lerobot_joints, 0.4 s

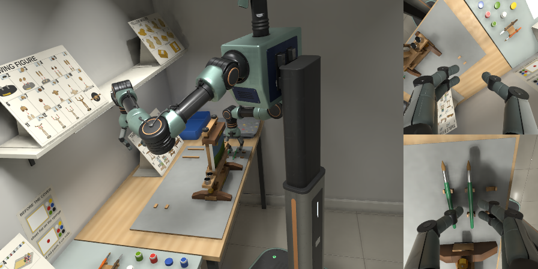R joints 5 -1 77 -1 -81 156, 438 -230 54, 1 0 -100, -91 -40 0, 26, tips 0 -22 145, 12 21 147, -12 21 146. L joints 9 67 116 73 -108 -86, 409 435 416, 0 0 -100, 35 94 1, 41, tips 0 29 145, 12 -29 147, -12 -28 146. Torso joints 931. Base. Camera -661 1116 992, 64 -64 -42, -74 -65 -15
{"right_j1.pos": 4.7, "right_j2.pos": -1.0, "right_j3.pos": 77.1, "right_j4.pos": -1.2, "right_j5.pos": -81.3, "right_j6.pos": 156.4, "right_grip.pos": 21, "right_thumb_x.pos": 0.0, "right_thumb_y.pos": -22.2, "right_thumb_z.pos": 145.4, "right_index_x.pos": 11.5, "right_index_y.pos": 20.9, "right_index_z.pos": 146.6, "right_middle_x.pos": -11.5, "right_middle_y.pos": 21.3, "right_middle_z.pos": 146.1, "left_j1.pos": 9.2, "left_j2.pos": 67.3, "left_j3.pos": 115.7, "left_j4.pos": 72.8, "left_j5.pos": -107.9, "left_j6.pos": -85.6, "left_grip.pos": 32, "left_thumb_x.pos": 0.0, "left_thumb_y.pos": 29.3, "left_thumb_z.pos": 145.5, "left_index_x.pos": 11.5, "left_index_y.pos": -28.7, "left_index_z.pos": 147.0, "left_middle_x.pos": -11.5, "left_middle_y.pos": -28.1, "left_middle_z.pos": 146.2, "t1.pos": 930.8, "forward.pos": 0.0, "left.pos": 0.0, "turn_left.pos": 0.0}

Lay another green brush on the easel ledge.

{"right_j1.pos": 6.0, "right_j2.pos": -0.8, "right_j3.pos": 71.1, "right_j4.pos": -1.1, "right_j5.pos": -76.4, "right_j6.pos": 156.5, "right_grip.pos": 21, "right_thumb_x.pos": 0.0, "right_thumb_y.pos": -22.3, "right_thumb_z.pos": 145.3, "right_index_x.pos": 11.5, "right_index_y.pos": 20.3, "right_index_z.pos": 146.5, "right_middle_x.pos": -11.5, "right_middle_y.pos": 21.4, "right_middle_z.pos": 146.1, "left_j1.pos": 9.1, "left_j2.pos": 67.4, "left_j3.pos": 115.7, "left_j4.pos": 72.9, "left_j5.pos": -107.8, "left_j6.pos": -85.5, "left_grip.pos": 33, "left_thumb_x.pos": 0.0, "left_thumb_y.pos": 29.4, "left_thumb_z.pos": 145.4, "left_index_x.pos": 11.5, "left_index_y.pos": -29.0, "left_index_z.pos": 146.7, "left_middle_x.pos": -11.5, "left_middle_y.pos": -28.2, "left_middle_z.pos": 146.1, "t1.pos": 930.9, "forward.pos": 0.0, "left.pos": 0.0, "turn_left.pos": 0.0}
